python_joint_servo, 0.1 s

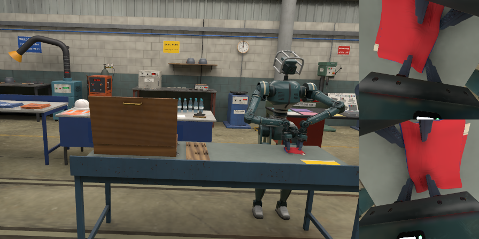R joints 39 28 -79 107 41 -80 -15, 340 -45 5, 8 13 -99, 100 1 8, 35. L joints 74 24 -120 107 56 -54 8, 346 47 6, 9 -14 -99, -100 0 -9, 35. Torso joints 484. Base. Camera 2493 -961 663, -98 0 -20, 0 100 3
right.servo_j([0.688, 0.494, -1.380, 1.869, 0.720, -1.390, -0.268])
right.gripper.move(0.035)
left.servo_j([1.299, 0.412, -2.092, 1.865, 0.969, -0.940, 0.139])
left.gripper.move(0.035)
torso.move(0.484)
base.move(0.000, 0.000, 0.000)

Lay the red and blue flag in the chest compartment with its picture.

right.servo_j([0.695, 0.489, -1.374, 1.845, 0.739, -1.381, -0.287])
right.gripper.move(0.020)
left.servo_j([1.302, 0.408, -2.089, 1.842, 0.986, -0.930, 0.113])
left.gripper.move(0.028)
